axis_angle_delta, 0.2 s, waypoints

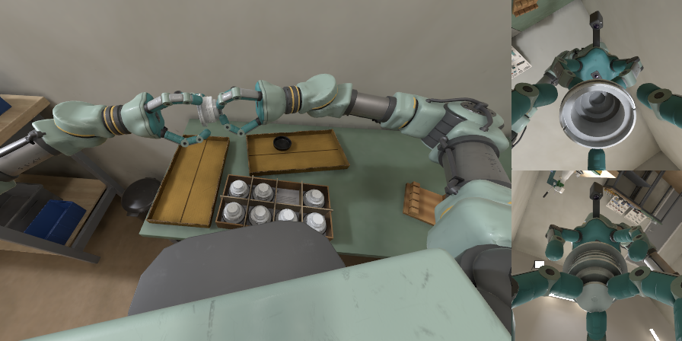R 460 3 329, 1 100 -2, -100 1 0, 24, tips 0 -22 131, 17 9 132, -17 9 132. L 460 41 330, 0 -100 0, 100 0 0, 80, tips 0 48 146, 41 -24 146, -41 -24 146. Base. Camera 98 -13 592, 57 -11 -81, -19 -98 0

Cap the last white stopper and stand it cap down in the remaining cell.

right position: 0.0 -0.3 0.1; gripper: 0.9; thumb: 0.0 1.1 -0.6; index: -1.5 -0.9 -1.0; middle: 1.4 -0.9 -1.0
left position: 0.0 0.2 0.0; gripper: 8.2; thumb: 0.0 0.0 0.1; index: 0.0 0.0 0.1; middle: -0.1 -0.1 0.0
base: 0.0 0.0 0.0
